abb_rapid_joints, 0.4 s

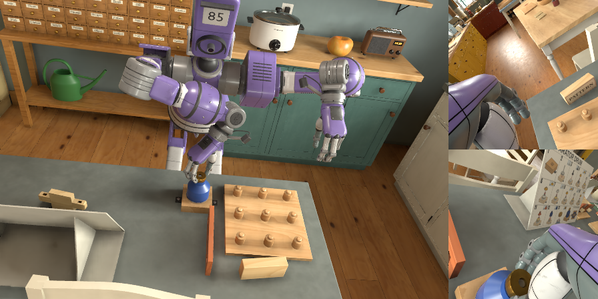R joints 145 4 -107 114 -87 102 -21, 411 4 125, 1 0 -100, 58 -82 0, 33, tips 14 22 124, 24 70 125, 6 71 126, -10 42 56. L joints -10 103 75 116 88 -87 42, 460 331 306, 0 0 -100, -100 -9 0, 46, tips 15 -16 125, 24 -77 126, 7 -77 126, -10 -40 66. Torso joints 363. Base. Camera 1216 -57 888, -77 12 -62, 4 99 14
T_ROB_R: MoveAbsJ [144.7,4.3,-107.5,113.8,-87.3,101.8,-21.3], vmax, fine, tool0;
T_ROB_R: g_MoveTo 33.2;
T_ROB_R: Set_thumb [14.3,22.0,124.3];
T_ROB_R: Set_index [23.6,69.9,125.2];
T_ROB_R: Set_middle [6.0,70.5,125.6];
T_ROB_R: Set_ring [-10.0,42.4,55.7];
T_ROB_L: MoveAbsJ [-10.0,102.5,74.6,116.0,88.4,-87.5,42.2], vmax, fine, tool0;
T_ROB_L: g_MoveTo 46.0;
T_ROB_L: Set_thumb [14.8,-16.0,124.5];
T_ROB_L: Set_index [24.1,-76.8,125.7];
T_ROB_L: Set_middle [6.7,-77.1,125.8];
T_ROB_L: Set_ring [-10.1,-40.0,65.9];
Set_torso [363.3];
Set_base [0.0,0.0,0.0];

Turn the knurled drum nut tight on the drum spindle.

T_ROB_R: MoveAbsJ [143.6,-1.2,-111.7,92.4,-61.7,105.3,7.6], vmax, fine, tool0;
T_ROB_R: g_MoveTo 18.0;
T_ROB_R: Set_thumb [16.1,31.4,122.4];
T_ROB_R: Set_index [22.7,63.9,124.3];
T_ROB_R: Set_middle [6.6,64.5,124.6];
T_ROB_R: Set_ring [-9.9,42.1,55.7];
T_ROB_L: MoveAbsJ [-9.9,102.6,74.7,115.8,88.5,-87.5,42.1], vmax, fine, tool0;
T_ROB_L: g_MoveTo 46.3;
T_ROB_L: Set_thumb [14.8,-16.1,124.5];
T_ROB_L: Set_ring [-10.0,-40.1,65.5];
Set_torso [362.4];
